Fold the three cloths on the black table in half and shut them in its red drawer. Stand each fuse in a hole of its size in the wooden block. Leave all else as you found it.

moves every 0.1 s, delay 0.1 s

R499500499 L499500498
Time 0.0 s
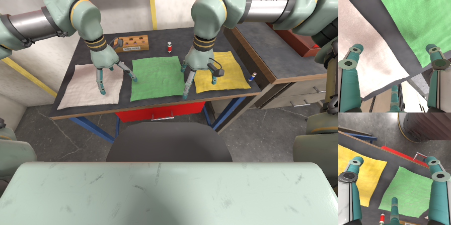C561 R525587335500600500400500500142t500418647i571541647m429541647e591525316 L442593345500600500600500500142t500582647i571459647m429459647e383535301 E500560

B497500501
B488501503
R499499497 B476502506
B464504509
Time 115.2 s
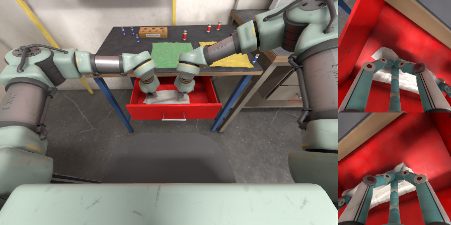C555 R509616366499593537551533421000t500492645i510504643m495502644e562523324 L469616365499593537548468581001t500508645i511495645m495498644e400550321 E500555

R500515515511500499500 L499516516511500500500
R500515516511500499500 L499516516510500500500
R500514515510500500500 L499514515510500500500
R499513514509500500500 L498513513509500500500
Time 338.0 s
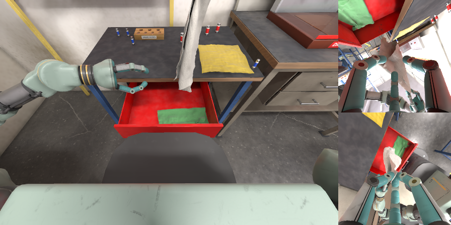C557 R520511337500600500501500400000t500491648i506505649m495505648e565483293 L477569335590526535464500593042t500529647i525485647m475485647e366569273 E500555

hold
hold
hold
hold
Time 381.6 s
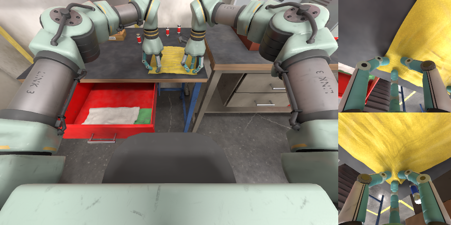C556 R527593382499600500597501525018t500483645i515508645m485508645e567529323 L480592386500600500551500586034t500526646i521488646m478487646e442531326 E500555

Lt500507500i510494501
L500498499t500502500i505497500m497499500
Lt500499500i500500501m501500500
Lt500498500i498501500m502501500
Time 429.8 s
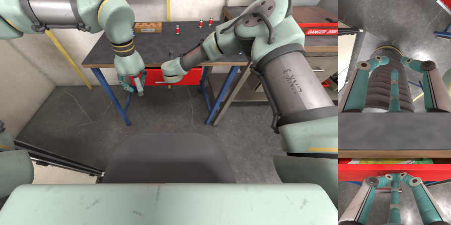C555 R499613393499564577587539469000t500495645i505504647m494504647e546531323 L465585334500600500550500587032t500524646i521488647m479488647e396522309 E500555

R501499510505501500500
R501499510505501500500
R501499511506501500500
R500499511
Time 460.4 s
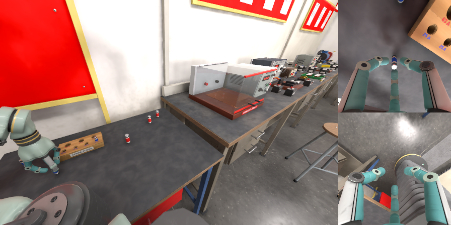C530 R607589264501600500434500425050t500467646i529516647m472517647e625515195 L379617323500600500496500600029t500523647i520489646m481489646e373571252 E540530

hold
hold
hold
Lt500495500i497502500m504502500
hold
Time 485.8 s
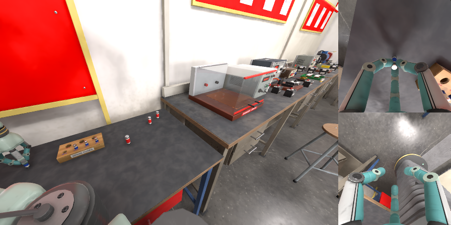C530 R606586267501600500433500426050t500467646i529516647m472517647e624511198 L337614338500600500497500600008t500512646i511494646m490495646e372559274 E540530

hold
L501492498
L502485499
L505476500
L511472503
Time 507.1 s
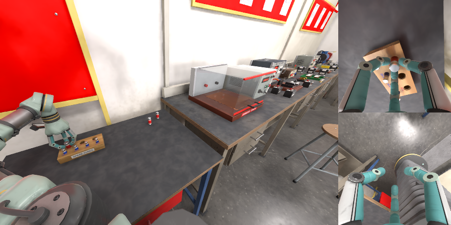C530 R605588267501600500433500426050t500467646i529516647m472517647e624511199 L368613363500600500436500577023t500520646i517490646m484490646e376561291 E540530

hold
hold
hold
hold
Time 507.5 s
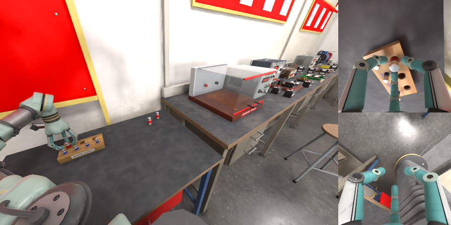C530 R605588267501600500433500426050t500467646i529516647m472517647e624511199 L368613363500600500436500577038t500527646i523487646m477486647e376561291 E540530

L501498498
L501494498
L501488498
L501481498
L501476498
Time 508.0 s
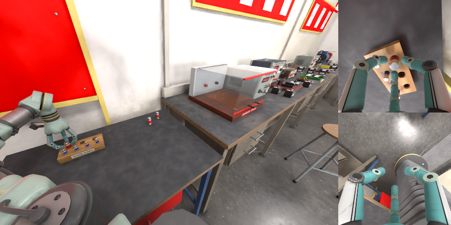C530 R605588267501600500433500426050t500467646i529516647m472517647e624511199 L368611363500600500436500577038t500527646i523487646m477486647e376560291 E540530

L500474499
L500476499
L500483499
hold
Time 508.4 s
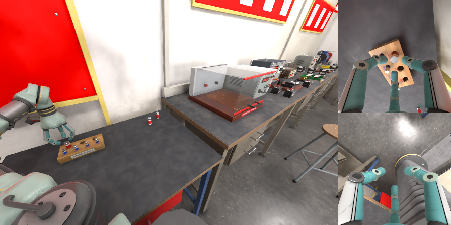C530 R605588267501600500433500426050t500467646i529516647m472517647e624511199 L368603363500600500436500577038t500527646i523487646m477486647e376556291 E540530

hold
hold
hold
B501500500
B507499500
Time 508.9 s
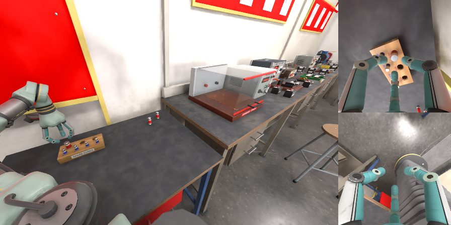C530 R605588267501600500433500426050t500467646i529516647m472517647e624511199 L368602363500600500436500577038t500527646i523487646m477486647e376555292 E540530

B518496500
B530494500
L505499501 B540492500
B548491500
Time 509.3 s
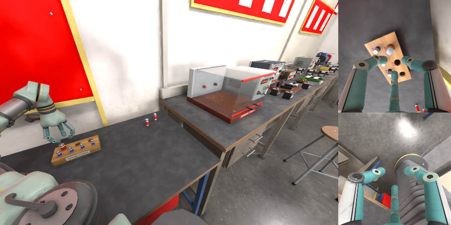C530 R610587269501600500433501425050t500467646i529516647m472517647e628511200 L372602364500600500436500576038t500527646i523487646m477486647e379554291 E540530

B554489500
B556489500
B554489500
B551490500
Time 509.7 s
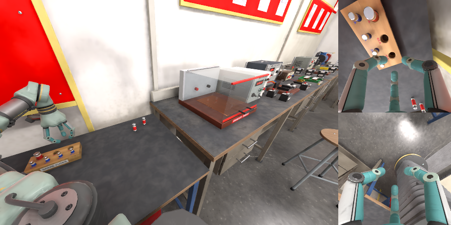C530 R605584271500600501433501426050t500467646i529516647m472517647e620508203 L368598367500600501436499577038t500527646i523487646m477486647e373551296 E540530

B546491500
B537493500
B526495500
B514498500
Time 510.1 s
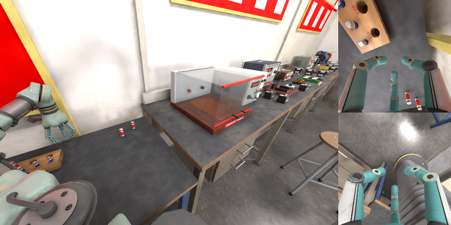C531 R601589269500600499433500425050t500467646i529516647m472517647e618512202 L363603364500600499436500577038t500527646i523487646m477486647e371556293 E540530

hold
hold
hold
hold
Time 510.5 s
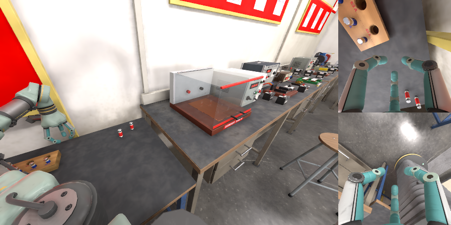C530 R603590275501600500434501425050t500467646i529516647m472517647e622514210 L364605368500600500435500576038t500527646i523487646m477486647e375558300 E540530

hold
hold
hold
hold
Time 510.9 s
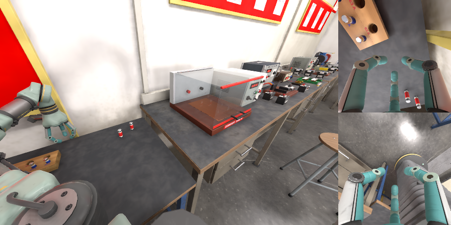C530 R604591276500600500434500425050t500467646i529516647m472517647e622514210 L365605369500600500435500576038t500527646i523487646m477486647e375558300 E540530

hold
hold
hold
L509498503500501500500
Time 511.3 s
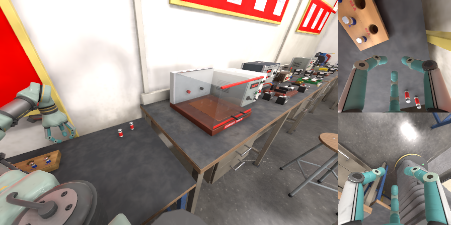C530 R603591276501600500434500425050t500467646i529516647m472517647e623514210 L365605369500600500435500576038t500527646i523487646m477486647e375558300 E540530

L518498507500502500500
L532498513500504500500
L542499519500505500500
L552499523500507500500
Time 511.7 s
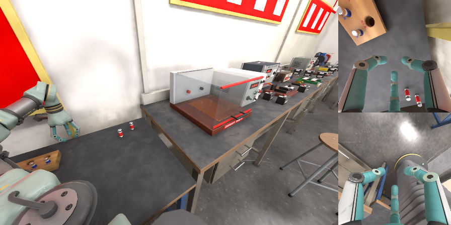C530 R603591276501600500434500425050t500467646i529516647m472517647e623514210 L371605372500600500437500578038t500527646i523487646m477486647e376558302 E540530

L557499526500508500500e514504532
L559499526500508500500e516505533
L559499526500508500500e518505534
L557499525500508500500e520503535
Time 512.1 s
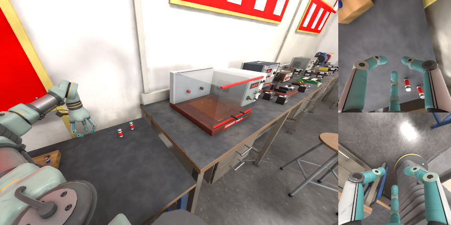C530 R603591276501600500434500425050t500467646i529516647m472517647e622514210 L389605380499600500444500583038t500527646i523487646m477486647e379558310 E540530

L556499525500509499500
L554500524500509499500
L553500524501509499500
L548501522501508500500
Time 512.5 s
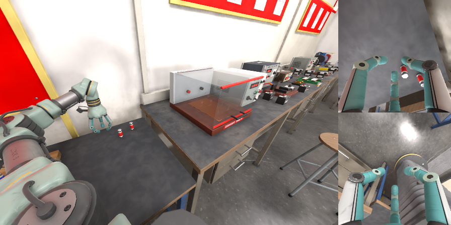C530 R603591276501600500434500425050t500467646i529516647m472517647e622514210 L407606389500600499452500588038t500527646i523487646m477486647e385559321 E540530

L543501519501507500500
L535505515
L526509511
L516512506
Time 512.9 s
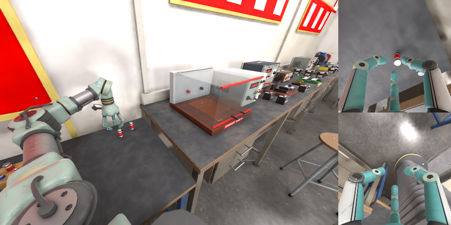C530 R603591275501600500434500425050t500467646i529516647m472517647e622514210 L420607395500600500458500591038t500527646i523487646m477486647e392559330 E540530

L508513502
L503513500
L501513498
L500512498500500500500
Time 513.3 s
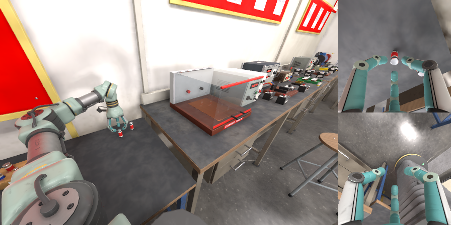C530 R603591275501600500434500425050t500467646i529516647m472517647e622514210 L423611397500600500459500591038t500527646i523487646m477486647e394560332 E540530

L500511498
L499509499
L499507499
L499504499
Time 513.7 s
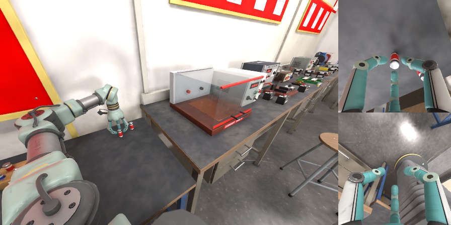C530 R603591275501600500434500425050t500467646i529516647m472517647e622514210 L423616396500600500459500591038t500527646i523487646m477486647e394560332 E540530

hold
hold
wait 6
Lt500496500i496502500m504503500
hold
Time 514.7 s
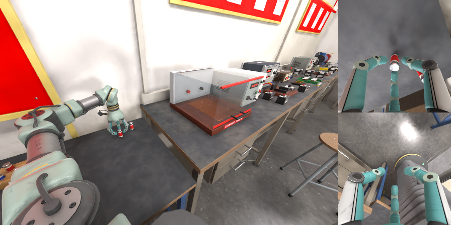C530 R603591275501600500434500425050t500467646i529516647m472517647e622514210 L423617397500600500459500591038t500527646i523487646m477486647e394560332 E540530

Li496502500m504503500
Lt500496500i496502500m504502500
Li496502500m504502500
Lt500496500i496503500m504502500
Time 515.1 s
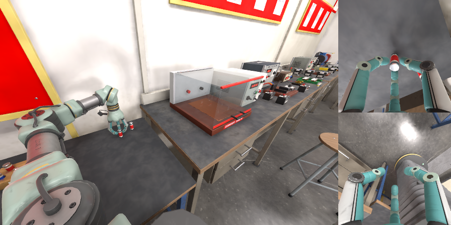C530 R603591275501600500434500425050t500467646i529516647m472517647e622514210 L423617397500600500459500591027t500521646i519489647m482490647e394560332 E540530

Lt500496501i496503500m504502500
L500498499t500496501i496503500m504503500
Lt500496500i495502500m505503500
Lt500496498i493504497m507504497
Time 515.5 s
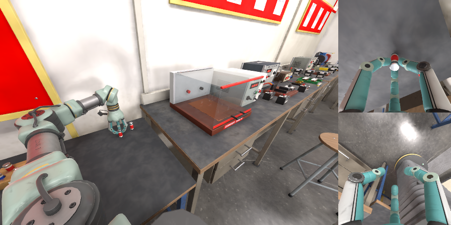C530 R603591275501600500434500425050t500467646i529516647m472517647e622514210 L423617397500600500459500591019t500518647i515491647m485491647e394560332 E540530

Lt500487493i483510489m518510489
Lt500479487i474515480m527515480
Lt500478487i472515479m528516479
Li473515480
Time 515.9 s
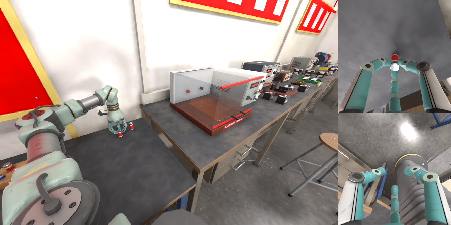C530 R603589269501600500433500426050t500467646i529516647m472517647e621512203 L424615393500600500460500592015t500516646i514493646m486492646e395559329 E540530

hold
hold
L500489498
L499480498
L495471495
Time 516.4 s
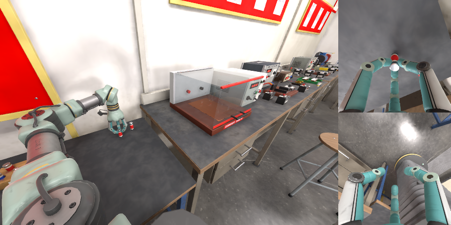C530 R603589269501600500433500426050t500467646i529516647m472517647e621512203 L424614393500600500460500592015t500516646i514492646m486492646e395559329 E540530

L487467490
L473469482
L459475473
L450484468e473499467
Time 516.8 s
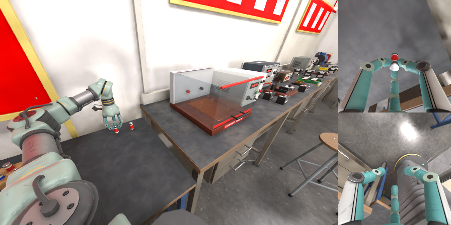C530 R603589269501600500433500426050t500467646i529516647m472517647e621512203 L419605390500600500460500592015t500516646i514493646m486492646e393558327 E540530

L448490466e473501463
L447494466
L447496465
L446497465
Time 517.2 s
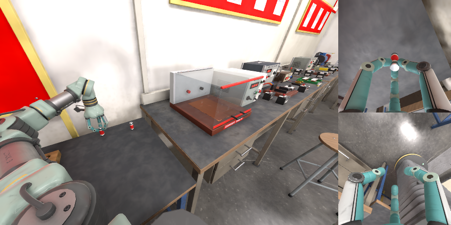C530 R603591275501600500434500425050t500467646i529516647m472517647e622514210 L401603383500600500459500591015t500516646i514493646m486492646e384559318 E540530

L445497464
L444497464e483497463
L444497464e485498462
L444497465e488498466
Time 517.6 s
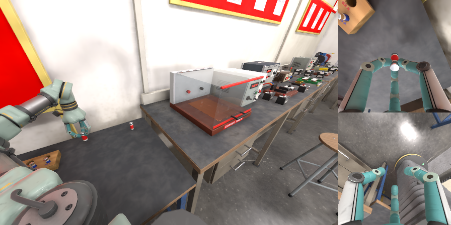C530 R603591276501600500434500425050t500467646i529516647m472517647e622514210 L383603372500600500459500591015t500516646i514493646m486492646e377558305 E540530

L444498465
L445498465
L447497466
L451497468
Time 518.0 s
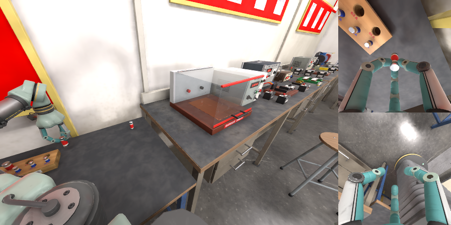C530 R603589276501600500434500425050t500467646i529516647m472517647e622513210 L366601361500600500459500591015t500516646i514493646m486492646e373555294 E540530

L456498472e496497481
L465502477
L475507483
L485509489
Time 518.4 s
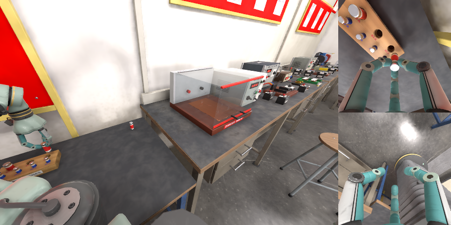C530 R604590276501600500434500425050t500467646i529516647m472517647e622514210 L352603353500600500459500591015t500516646i514493646m486492646e372555287 E540530

L493507494
L497504497
hold
hold
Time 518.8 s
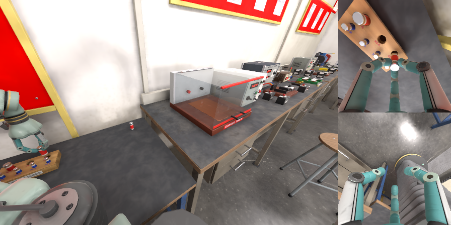C530 R604591276501600500434500425050t500467646i529516647m472517647e623514210 L350606351500600500459500591015t500516646i514493646m486492646e371556285 E540530

hold
L500499499
L501501499i473514481m527516479
L501503499
L501505498
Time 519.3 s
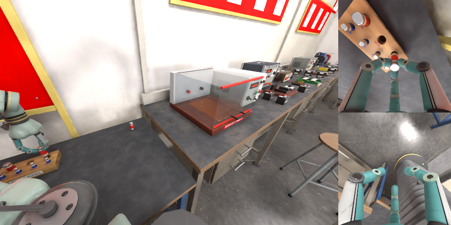C530 R604591276501600500434500425050t500467646i529516647m472517647e623514210 L350607351500600500459500591015t500516646i514492646m486492646e371557285 E540530

L500505498
L500505498
L500504499
L500503499
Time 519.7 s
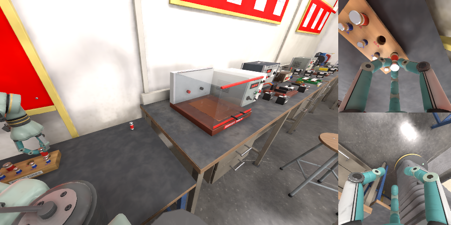C530 R604591276501600500434500425050t500467646i529516647m472517647e623514210 L350609351500600500459500591015t500516646i514492646m486492646e371558285 E540530

L500503499
L500503498
L500504498
L500505498
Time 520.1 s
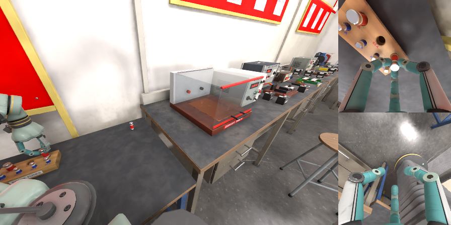C530 R604591276501600500434500425050t500467646i529516647m472517647e623514210 L350610351500600500459500591015t500516646i514492646m486492646e371559285 E540530

L500506499
L500506499
L501506499
L501505499
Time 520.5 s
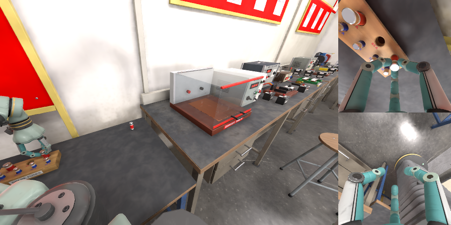C530 R604591276501600500434500425050t500467646i529516647m472517647e623514210 L349613351500600500459500591015t500516646i514492646m486492646e371560285 E540530

L500504499
L500503498
L500502498
L500502498
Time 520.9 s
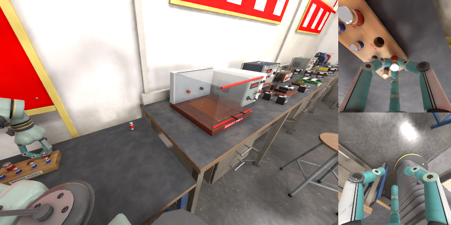C530 R604591276501600500434500425050t500467646i529516647m472517647e623514210 L350615351500600500459500591015t500516646i514492646m486492646e371561285 E540530

L500501499
L500501499
L500502499
hold
L500498499
hold
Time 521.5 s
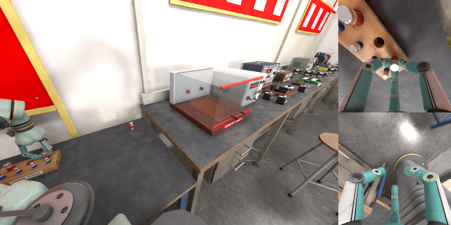C530 R603591276501600500434500425050t500467646i529516647m472517647e622514211 L349615351500600500459500591015t500516646i514492646m486492646e371562285 E540530

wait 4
L501499499t500486493i482510489m519511488
Lt500497499i495503498m505503498
Lt500501500i501500500m499500500
Lt500502500i502499500m498499500
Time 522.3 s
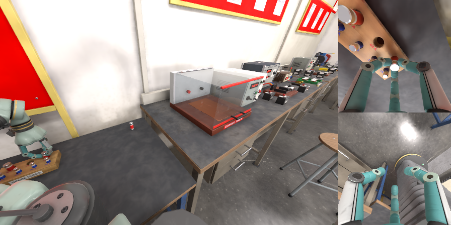C530 R604591276501600500434500425050t500467646i529516647m472517647e622514210 L350615351500600500459500591017t500517646i514492646m486492646e371562284 E540530

Lt500503500i502498500m497498500
Lt500505500i504497500m495497500
Lt500509500i508495500m493496500
Lt500507500i507496500
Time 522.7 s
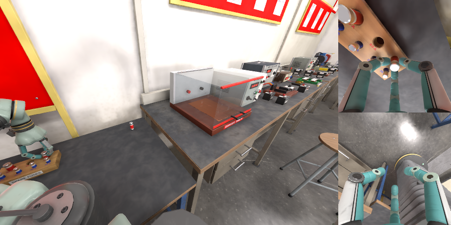C530 R604591276501600500434500425050t500467646i529516647m472517647e623514210 L350615351500600500459500591026t500521646i518490646m482490647e371562284 E540530

Lt500504500
hold
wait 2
L500497499
L500493499
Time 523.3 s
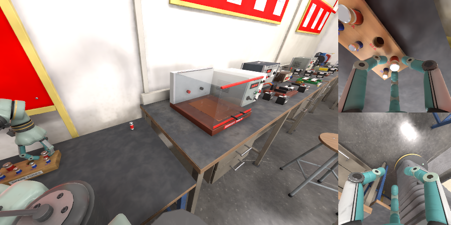C530 R604591276501600500434500425050t500467646i529516647m472517647e622514210 L350615351500600500459500591038t500527646i524486646m477487647e371562284 E540530

L500489499
L500484498
L500481498
L500479499
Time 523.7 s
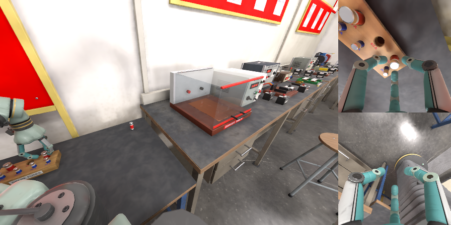C530 R604591276501600500434500425050t500467646i529516647m472517647e623514210 L350613351500600500459500591038t500527646i524486646m477487647e371560285 E540530

L500481499
L500486499
hold
hold
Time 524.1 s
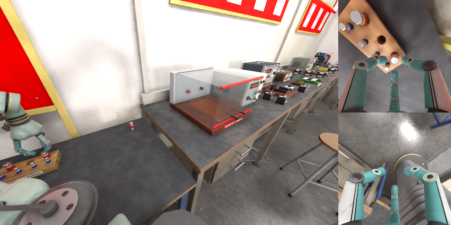C530 R604591276501600500434500425050t500467646i529516647m472517647e622514210 L350607351500600500459500591038t500527646i524486646m477487647e371556285 E540530

hold
L508499504
L517498511
L530498521500499500500e503505518
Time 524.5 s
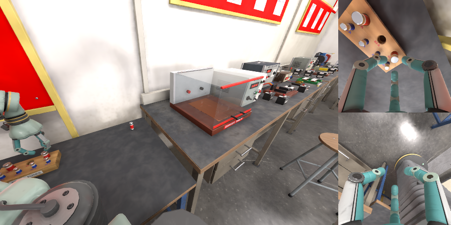C530 R604591276501600500434500425050t500467646i529516647m472517647e623514210 L350607352500600500459500591038t500527646i524486646m477487647e371556285 E540530

L540498528500498500500e505505523
L548498535e507507530
L554498538500498500500e509507535
L556497540500498500500
